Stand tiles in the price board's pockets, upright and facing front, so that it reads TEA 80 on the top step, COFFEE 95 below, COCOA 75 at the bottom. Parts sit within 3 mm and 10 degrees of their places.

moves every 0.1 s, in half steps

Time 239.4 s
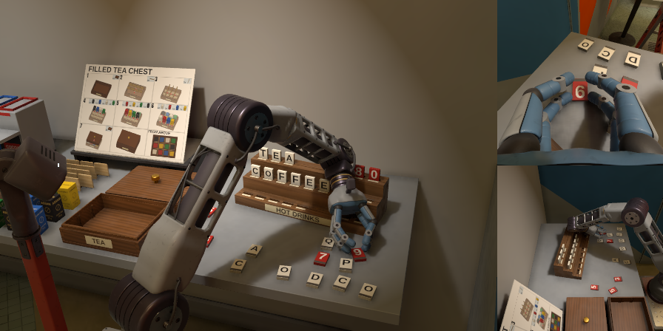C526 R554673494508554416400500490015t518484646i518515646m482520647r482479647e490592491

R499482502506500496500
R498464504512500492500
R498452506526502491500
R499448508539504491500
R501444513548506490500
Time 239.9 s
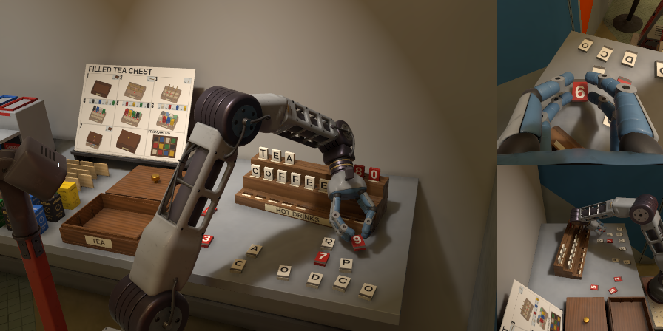C526 R554664495510568427401507493016t518484645i518515646m482519647r482479647e483584484

R500450520552508490500
R501456522557508490500
R500460526557508490500
R501464529557508490500
R501470533556510492500
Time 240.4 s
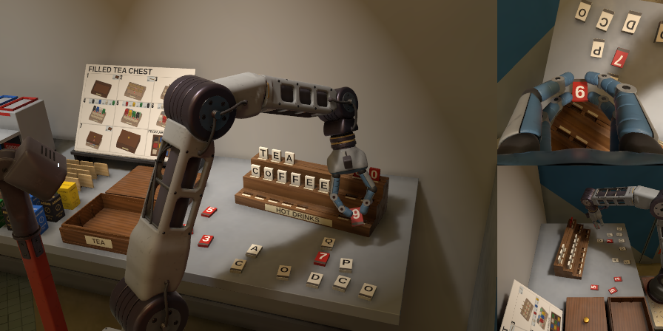C526 R554654503514594469402517507016t518484645i518515646m482519647r482479647e471574468

R500474535556512492500
R501480538556512492500
R501484542556514492500
R502488546555518493500
R501496548555520493500
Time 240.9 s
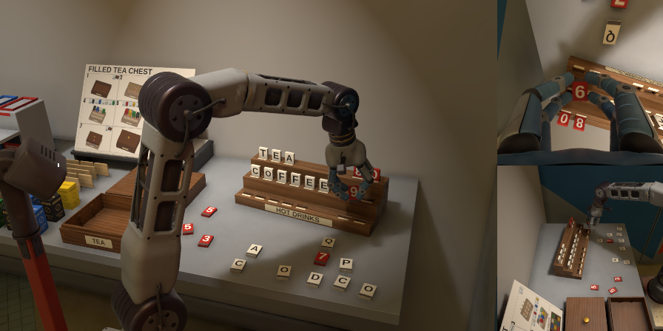C526 R555648516521596518406515529016t518484645i518515646m482519647r482479647e462569458

R500504550553522494500
R501514548545522498500
R502524545537520501500
R504530532523514503500
R503530519511508505500
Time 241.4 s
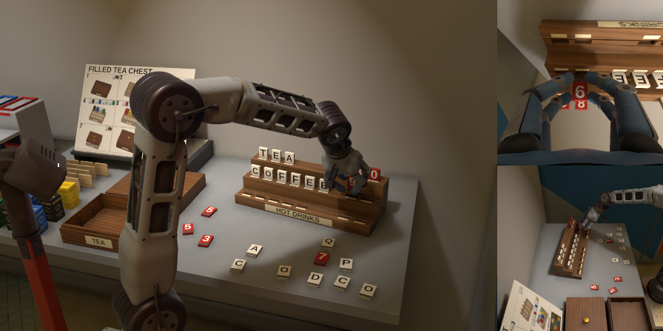C526 R556652529529584546413502550016t518484645i518515646m482519647r482479647e460568456

R502520510
R500508504
hold
hold
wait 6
R497504501499500497500
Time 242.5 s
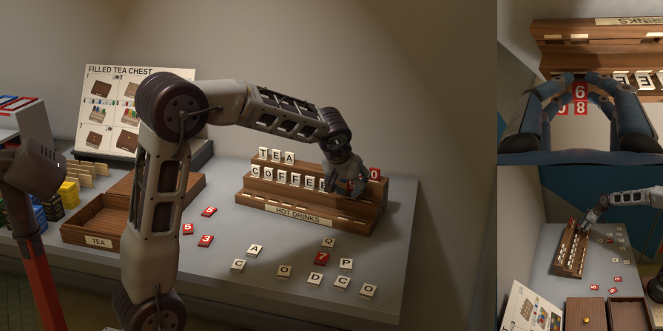C526 R556654530528583548414500551016t518484645i518515646m482519647r482479647e462569457

R497508501497500497500
R497510501
R498514499
R500516500
R500514500
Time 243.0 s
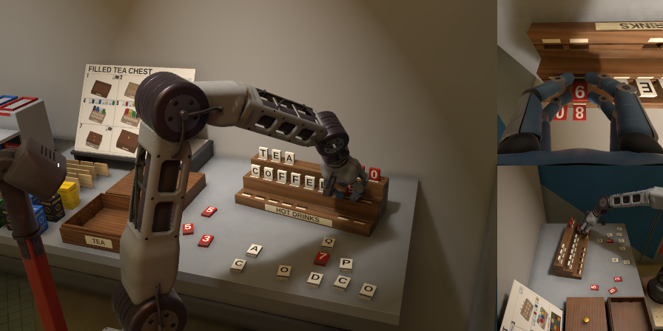C526 R555657530529584546414502551016t518484645i518515646m482519647r482479647e462569457

R500508500
hold
R500502500
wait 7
Ri500501500m500495499
R500502500t500497501i500504500m500499499r500502499
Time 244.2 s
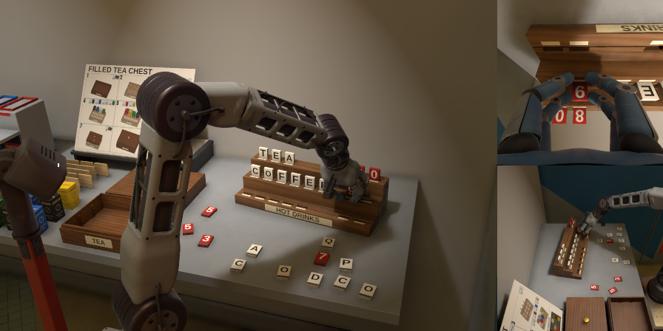C526 R555659530529584546414502551016t518484646i518515646m482519647r482479647e462569457

Rt500493501i500508501m500503500r500498500
Rt500492501i500509501m500505500r500496500
Rm500505500r500496500
Rt500497500
R496496494
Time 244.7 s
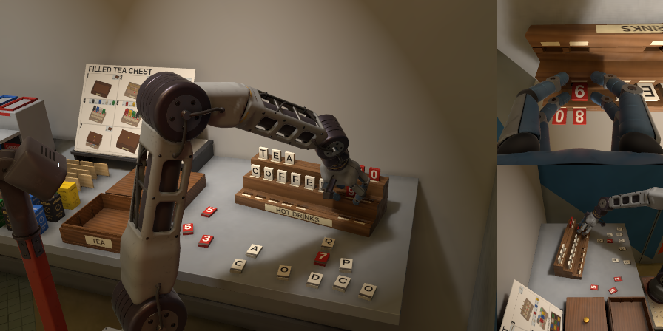C526 R555659530529584546414502551033t518475647i518524647m482525647r482475647e462569458

R490490487
R478484486501500503500
R459480489499500506500
R430480496496500520500
R404484506492498534500
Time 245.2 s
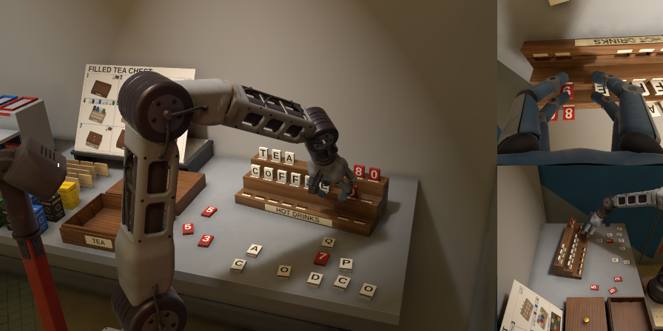C526 R543654528521587545414494551034t518475646i518525647m482525647r482475647e455567454

R388488517485496544500
R378494525479492548500
R375498531473490547500
R377502536465490546500
R383506539458488543500
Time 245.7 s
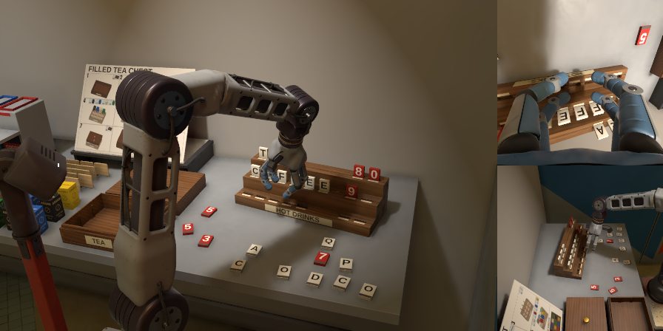C526 R509654534480596522418472550034t518475646i518525647m482525647r482475647e454568457

R389510539455486537500
R396512540452486531500
R400516539449486526500
R404520539447484521500
R411524540445484516500
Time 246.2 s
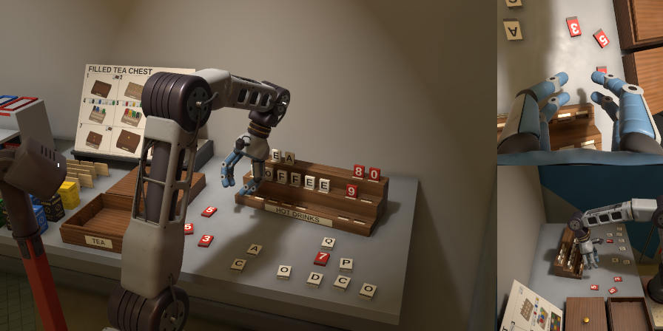C526 R481657543459587473417477552034t518475646i518525647m482525647r482475647e461574479

R418530538443484510500
R423534536445486507500
R437536529451488503500
R455536524459490500500
R471534516471494501500
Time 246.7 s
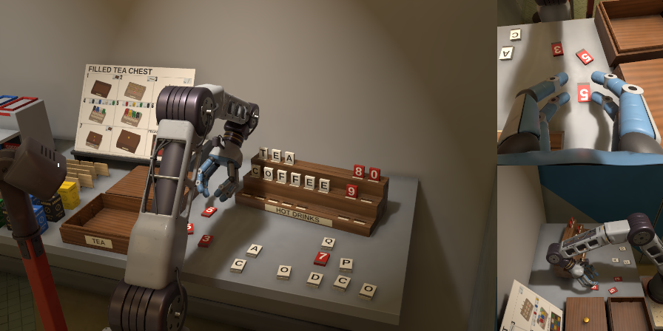C526 R464665550463565434412498548034t518475646i518525647m482525647r482475647e460589507

R483532508482496501500
R495518502
R497506501497500501500
R500500500
hold
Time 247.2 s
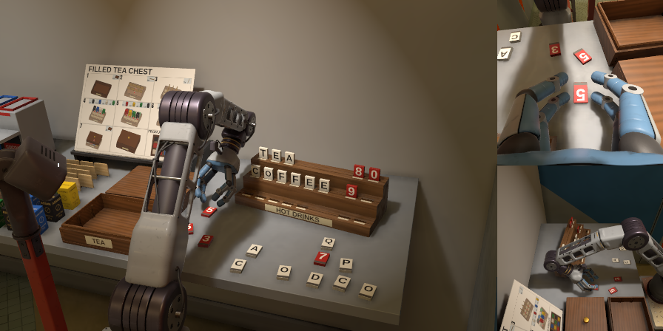C526 R463668550463560429412500547034t518475646i518525647m482525647r482475647e460593512

R500502500
R497514501502498501500
R497526501
R500526500500498500500
R500516500
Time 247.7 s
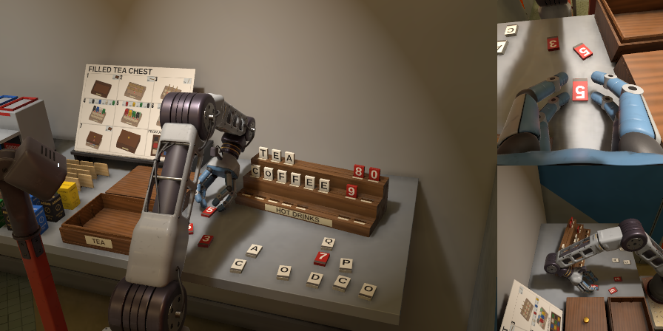C526 R463673550464561429411500545034t518475646i518525647m482525647r482475647e460595514

hold
R500502500
Rr500501500
hold
Rt500501500i500498500m500498500r500502500
R500500500t500505500i500495500m500494500r500506500
R500500500497500501500t500508500i500491500m500491500r500509500
Rt500505500i500495500m500494500r500506500
Rt500505500i500495500m500498500r500502500
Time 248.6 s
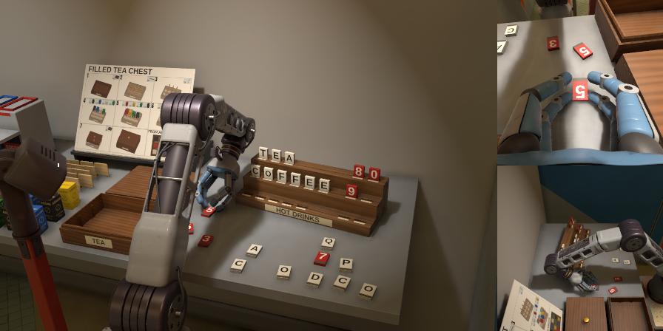C526 R462673551464560429411500545021t518482646i518518647m482520647r482479647e460595514

Rt500501500m500496499r500504499
R500500500t500501499i500497499m500495498r500505498
hold
R500498500
R501482498507500499500
R506462496514502497500
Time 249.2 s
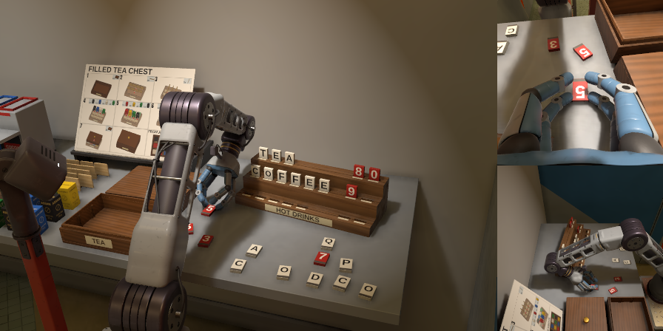C526 R463671550464562431411499546016t518483646i518515646m482520647r482480647e460594513

R520440489523506497500
R535428485532508496500r500505499
R552424477544510499500
R562430472550514500500
R573438468551514498500
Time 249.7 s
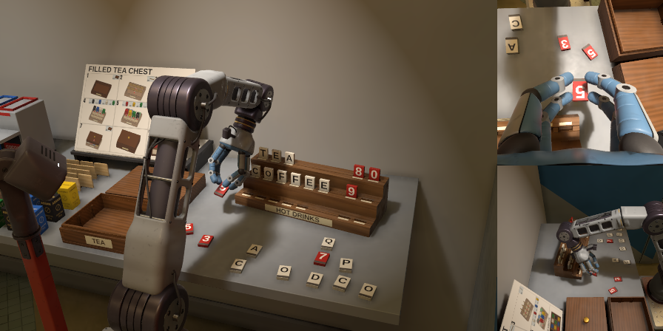C526 R475653546459583462416482551016t518483646i518515646m482520647r482480647e460579490

R579448469553514494500
R584454467552514490500
R589458467551514487500
R593466466549514482500
R598470466547514477500
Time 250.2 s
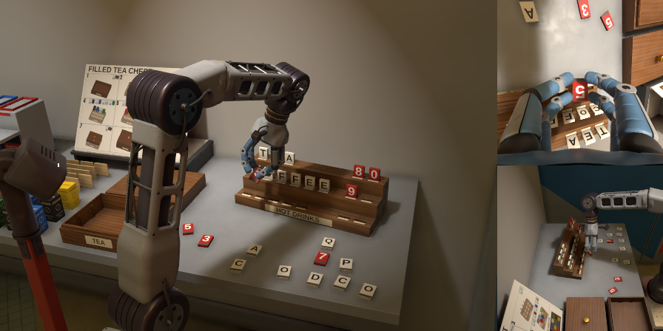C526 R500642538468594511419466549016t518483646i518515646m482520647r482480647e457569465

R605476465545514472500
R611482465543512466500
R615488465537512464500
R619494467532512462500
R619504471526510459500
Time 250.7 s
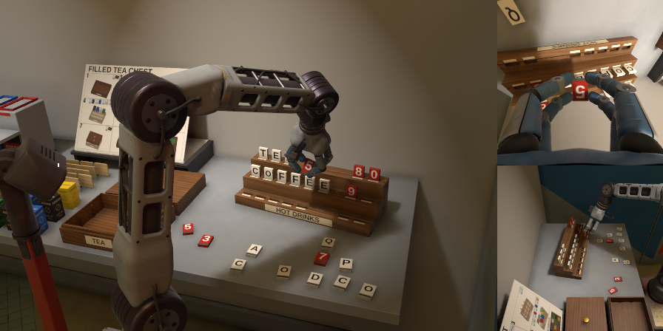C526 R532638530500588547415475547016t518483646i518515646m482520647r482480647e453567453

R617510472520508459500
R616524474513508460500
R613538477508508462500
R591552485502506470500
R566558494498504480500
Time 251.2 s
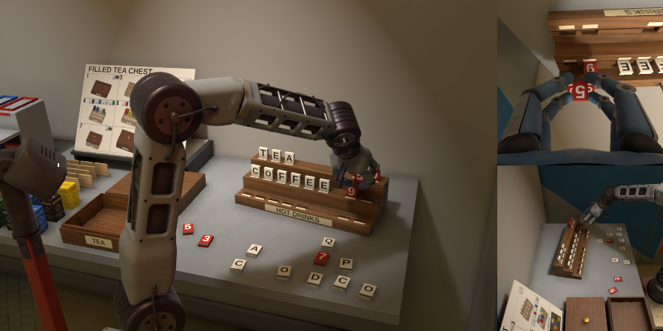C526 R561647525530579554414498550016t518483646i518515646m482520647r482480647e460568453

R538554499
R516544503498500499500
R505524504497500501500
R501508503
hold
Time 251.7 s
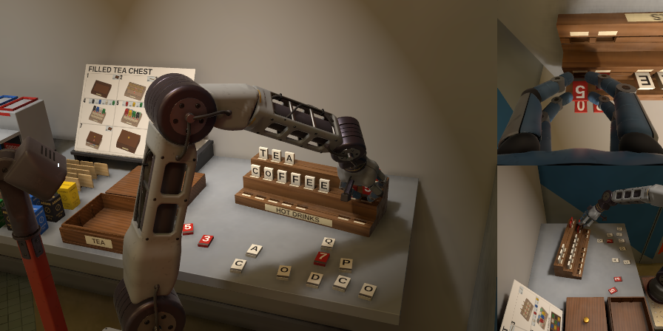C526 R565654525532579552414501551016t518483646i518515646m482520647r482480647e465570456

hold
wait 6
R500504500499500502500
R500510500
R500512500
R500512500
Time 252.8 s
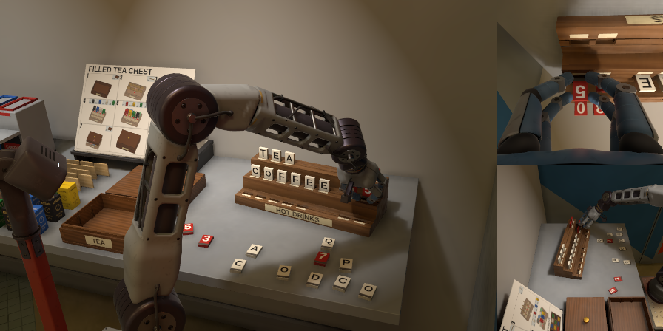C526 R565656525531580552414500551016t518483646i518515646m482520647r482480647e466570456

R500516500
R500516500
R500510500
hold
hold
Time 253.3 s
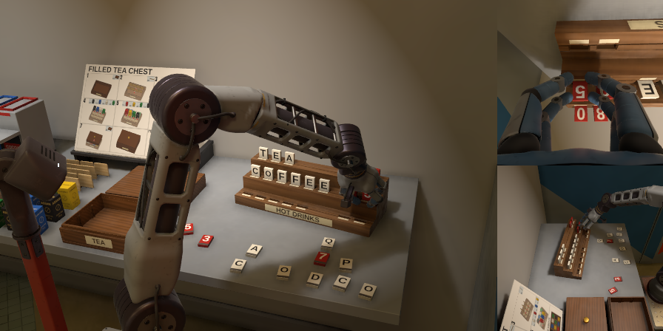C526 R565659525531580552414500551016t518483646i518515646m482520647r482480647e467570457

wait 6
R500502500i500501500m500496499r500504499
Rt500496501i500505500m500500499r500500499
Rt500493501i500509501m500504500r500496500
Rt500492501i500509501m500505500r500496500
Rr500496500
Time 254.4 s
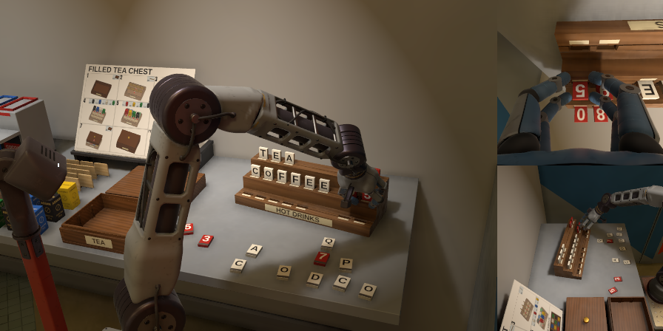C526 R565659525531580552414500551029t518477646i518522646m482523647r482477647e467570457

Rt500498500
R496496494
R492492488
R481486479497502501500
R465482470497502503500
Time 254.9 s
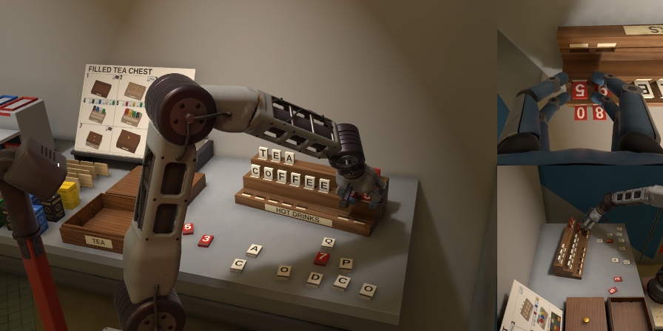C526 R563657522531580551414500551034t518475646i518525647m482525647r482475647e464569455

R441480459494500513500
R419482452488496523500
R399486447480494531500
R390492448474494535500
R384498450466494538500
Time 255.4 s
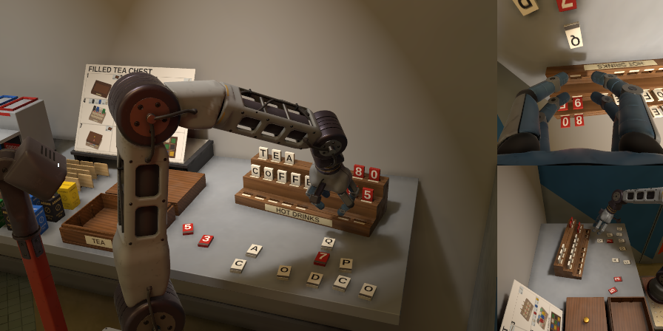C526 R539654509512591540414489549034t518475646i518525647m482525647r482475647e450566448

R385502452460494537500
R392506457454492535500
R399510461451492533500
R408510466450490530500
R416512472447488527500
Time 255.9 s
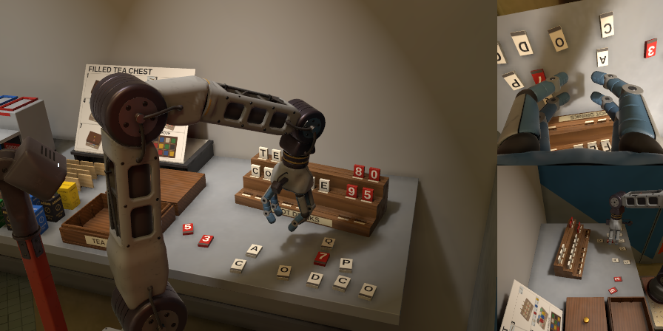C526 R510655496482598500415484550034t518475646i518525647m482525647r482475647e445566448

R426516479447486523500
R434520482446486520500
R440522487446484518500
R448524490445482516500
R455526493447480512500
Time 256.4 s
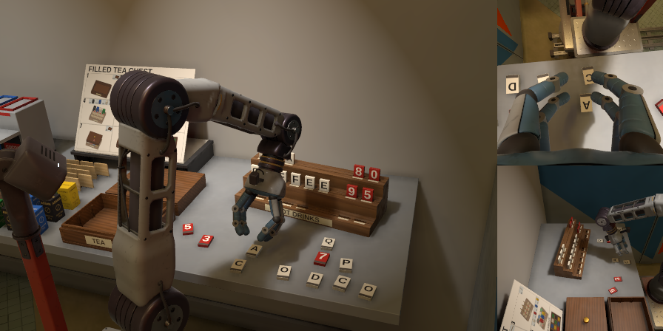C526 R492660490470581450410493543034t518475646i518525647m482525647r482475647e453568459

R460528496448482510500
R468528499453484508500
R478528501462486507500
R487526501473490508500
R494526499482496507500
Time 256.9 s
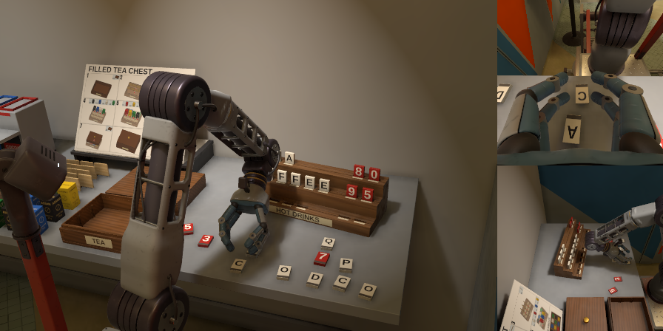C526 R485667488475553419405501530034t518475646i518525647m482525647r482475647e461574478

R496516498491498505500
R498506499497500501500
hold
hold
R501514503
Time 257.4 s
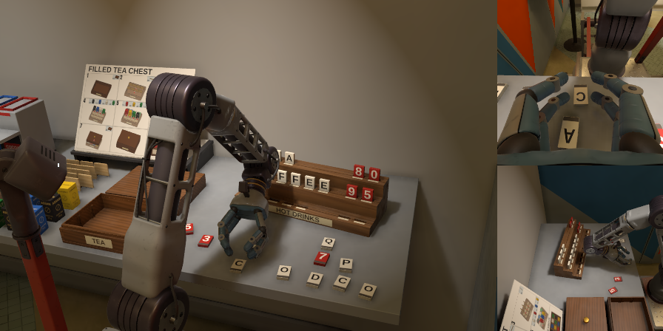C526 R484669488474549417405501530034t518475646i518525647m482525647r482475647e462575481

R501528503502502501500
R501526503
R500514500
R500508500
hold
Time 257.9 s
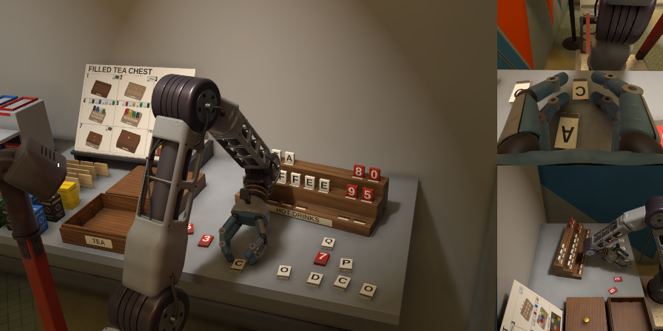C526 R484674488473549417405500531034t518475646i518525647m482525647r482475647e464577484

hold
R500500500499500502500t500503500i500496500m500496500r500504500
R500498500497500501500t500507500i500493500m500493500r500507500
Rt500510500i500495500m500490500r500511500
Rt500505500i500495500m500495500r500506500
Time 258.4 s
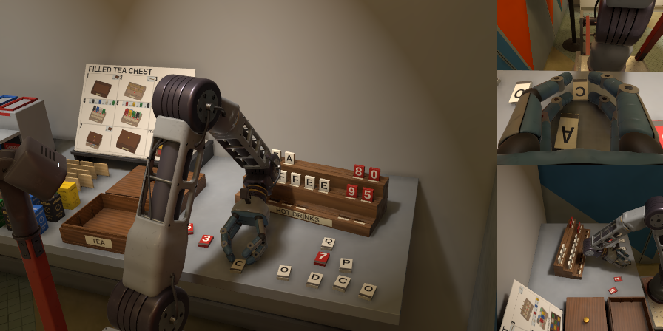C526 R484673488473548417405500531021t518483647i518519647m482520647r482480648e465577484

Rt500504500i500495500m500500499r500500499
Rt500500499i500496499m500495498r500505498
hold
R499498502
R499484502509500495500
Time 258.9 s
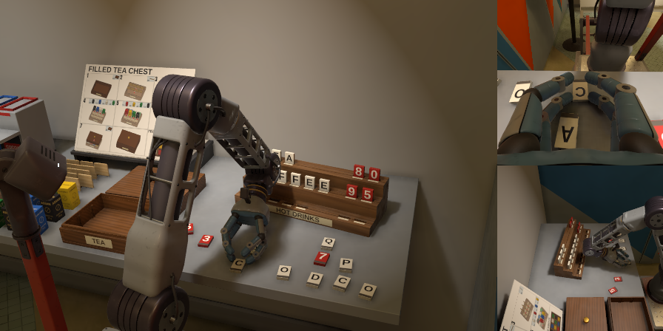C526 R484673489473549417405500531015t518484646i518515646m482520647r482480647e465577484

R498468504517498490500
R498460510527496483500
R497458518534496478500
R495458526542496474500
R494462534545496472500
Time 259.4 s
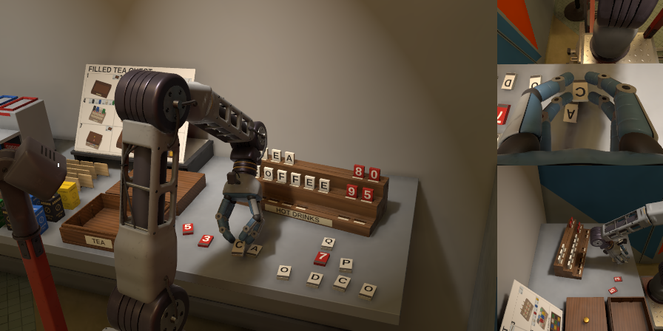C526 R484663494488576436405510529015t518484646i518515646m482520647r482480647e452569466

R495466541548496471500
R497470547549496473500
R498472554551498474500
R499476563552498477500
R501480572553500479500
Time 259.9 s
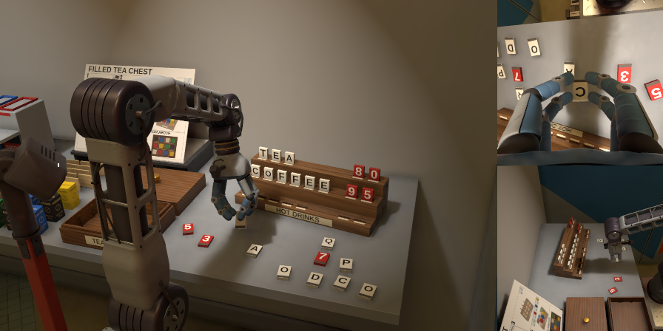C526 R484656510511597477408518533015t518484646i518515646m482520647r482480647e440566445

R502484581554502480500
R501488592555502483500
R502494601554504486500
R504504611554506491500
R506512616553508494500
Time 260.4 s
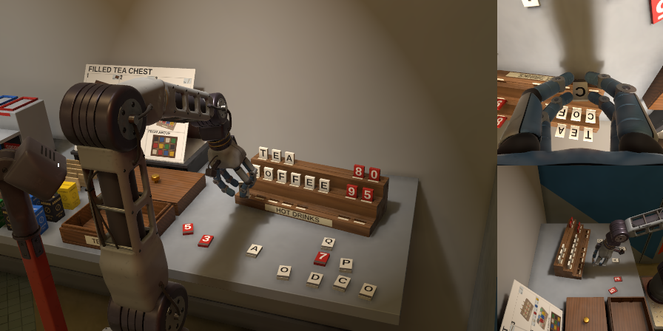C526 R485655539524594525411510545015t518484646i518515646m482520647r482480647e437566439

R507522604546508498500
R507532584534508502500
R506536557521506502500
R505532533
R503520512502500501500
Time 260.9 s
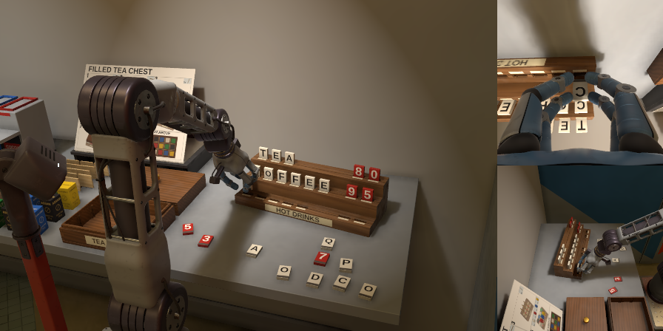C526 R486662556525587543414499551015t518484646i518515646m482520647r482480647e441566449

hold
hold
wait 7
R500502500
R500508500497500501500
R500514500
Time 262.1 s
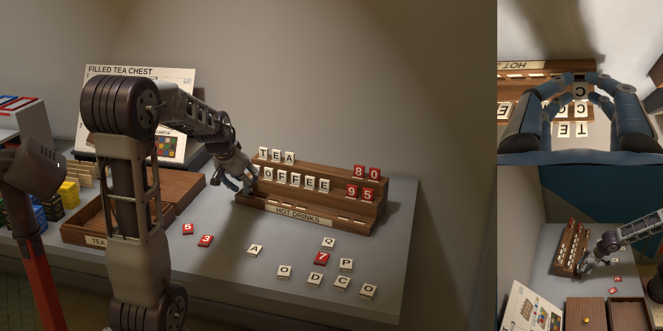C526 R486663556524587542414499551015t518484646i518515646m482520647r482480647e442566451

R500514500
R500514500
R500516500
R500516500
R500510500
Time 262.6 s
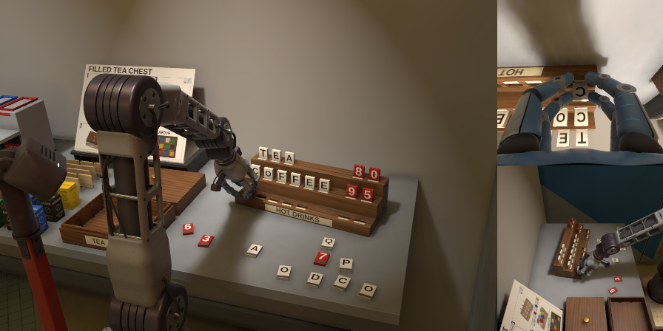C526 R486667556524587542414499551015t518484646i518515646m482520647r482480647e442566453

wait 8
Ri500501500m500496499r500504499
R500502500t500496500i500505500m500500499r500500499
Rt500493501i500509501m500503500r500497500
Rt500492501i500509501m500505500r500495500
hold
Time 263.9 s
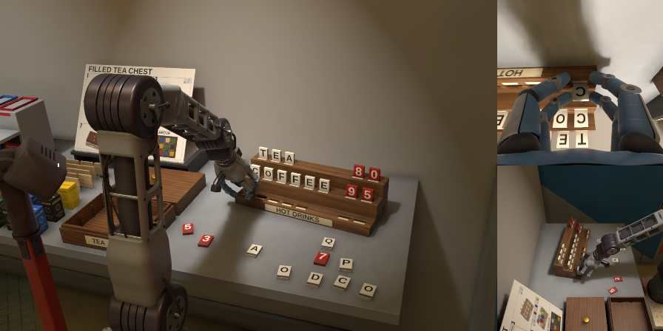C526 R486668556524587542414499551030t518477646i518523646m482523647r482477647e443566453

Rr500497500
R498496495m500501500
R493490486
R492484473499500497500
R497480457495500496500
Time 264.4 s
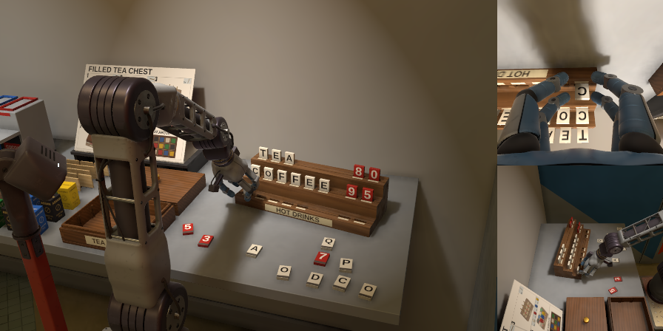C526 R485665552525587542414501551034t518475647i518525647m482525647r482475647e441566449

R507474429483496495500
R517472405468490493500
R528476390456490492500
R535480384446492494500
R539486386442494499500
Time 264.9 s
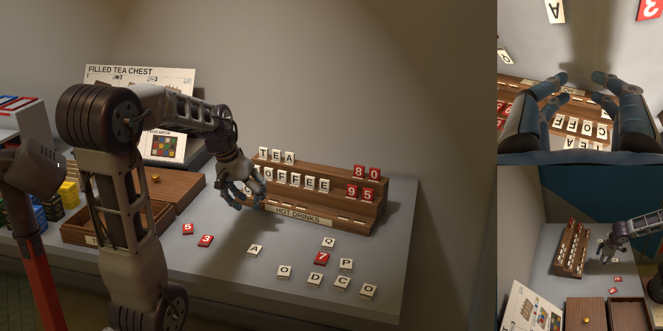C526 R492659523528595511411522540034t518475647i518525647m482525647r482475647e436566437

R540490393441496505500
R538496403441498509500
R536500413442500514500
R535504424442502518500
R535506430442504523500
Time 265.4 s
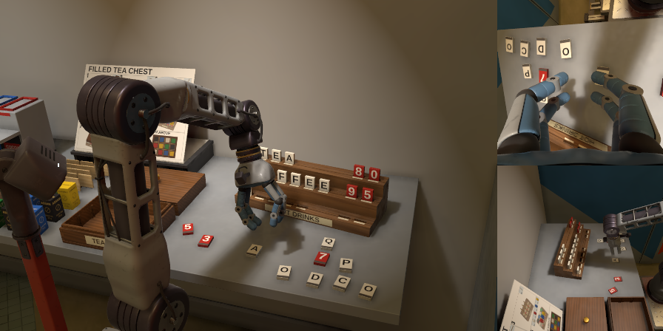C526 R501658498516591462407527525034t518475647i518525647m482525647r482475647e441566447

R534512436445506526500
R533516444448506530500
R530522452450506530500
R527526457452508531500
R522528468459506530500
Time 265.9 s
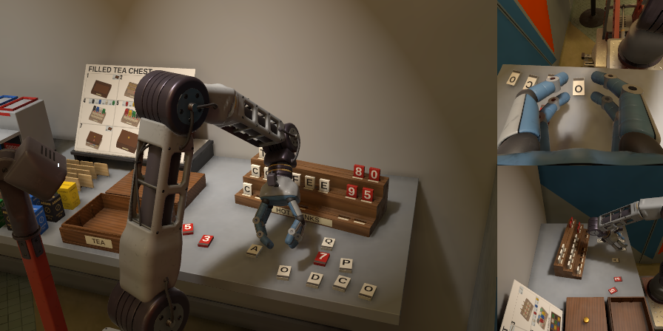C526 R508663483490565425403510522034t518475647i518525647m482525647r482475647e460571468

R518528479467504527500
R512530488474504519500
R508530492484502513500
R503518497492500508500
hold
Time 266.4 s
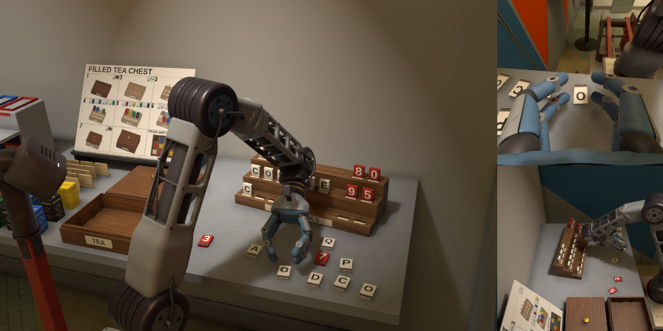C526 R510668480480549415403500523034t518475647i518525647m482525647r482475647e473578480

hold
R499516497501502498500
R499532497
R500528500
R500516500
